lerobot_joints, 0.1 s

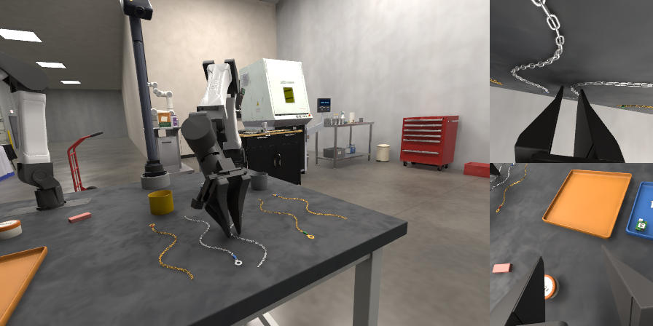R joints -56 -6 138 55 36 85, 305 -368 112, 64 51 -58, 60 -80 -5, 75. L joints 29 24 110 8 116 29, 493 129 13, 70 12 -70, -18 98 0, 21. Camera 890 -3 228, -91 38 -19, 39 92 -5
{"right_j1.pos": -55.7, "right_j2.pos": -6.4, "right_j3.pos": 138.3, "right_j4.pos": 54.7, "right_j5.pos": 35.5, "right_j6.pos": 85.4, "right_grip.pos": 100, "left_j1.pos": 28.5, "left_j2.pos": 23.7, "left_j3.pos": 109.7, "left_j4.pos": 7.9, "left_j5.pos": 116.4, "left_j6.pos": 29.3, "left_grip.pos": 28}

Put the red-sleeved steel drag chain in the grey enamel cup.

{"right_j1.pos": -55.7, "right_j2.pos": -6.4, "right_j3.pos": 138.3, "right_j4.pos": 54.7, "right_j5.pos": 35.5, "right_j6.pos": 85.4, "right_grip.pos": 100, "left_j1.pos": 28.5, "left_j2.pos": 23.7, "left_j3.pos": 109.9, "left_j4.pos": 7.7, "left_j5.pos": 116.4, "left_j6.pos": 29.2, "left_grip.pos": 24}
